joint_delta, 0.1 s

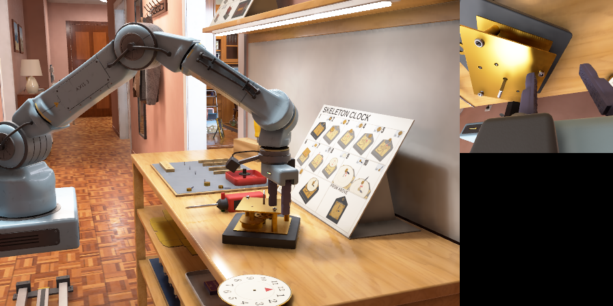R joints 35 50 4 72 -22 68 -49, 589 -346 92, 0 0 -100, -1 -100 0, 54. Torso joints 503. Base. Camera 171 -1254 387, 32 93 -19, 94 -33 0

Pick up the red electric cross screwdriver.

R487480492482479564485500
